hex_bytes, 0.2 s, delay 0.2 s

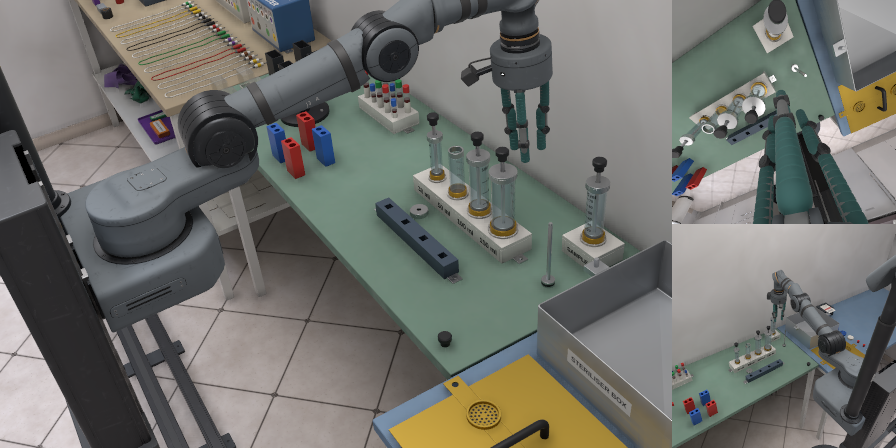R 242 787 1202, 7 100 -2, 68 -6 -73, 39. Base. Camera 1069, -8 60 79, 99 13 0

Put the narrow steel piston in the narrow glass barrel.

800800800800800800B197FE7D9800
